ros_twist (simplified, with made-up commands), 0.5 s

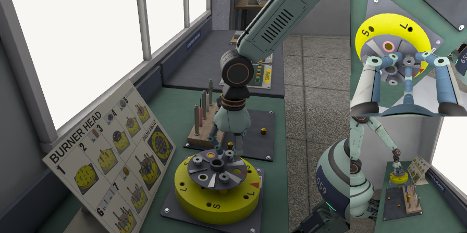R 358 -56 967, 1 0 -100, -92 39 -1, 34, tips 0 -25 147, 22 13 147, -22 12 146. Base. Camera 542 529 1448, -5 -86 -51, -99 9 -5

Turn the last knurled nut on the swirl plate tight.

twist: {linear: {x: 0.000, y: 0.000, z: -0.001}, angular: {x: 0.00, y: 0.01, z: 0.06}}
gripper: {position: 0.025}
thumb: {thumb_x: 0.000, thumb_y: 0.011, thumb_z: 0.000}
index: {index_x: -0.008, index_y: -0.006, index_z: 0.000}
middle: {middle_x: 0.009, middle_y: -0.004, middle_z: 0.000}
cmd_vel: {linear: {x: 0.000, y: 0.000}, angular: {z: 0.000}}
